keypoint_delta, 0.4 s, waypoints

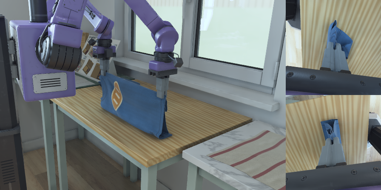R 76 291 944, 0 100 0, -78 0 -63, 4. L -169 285 1239, 0 100 0, 78 0 63, 4. Base. Camera 1243, 1 30 95, 100 -2 0

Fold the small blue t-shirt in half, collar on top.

R513508510505500503499500497 L513502512506500503498500497 B500500500
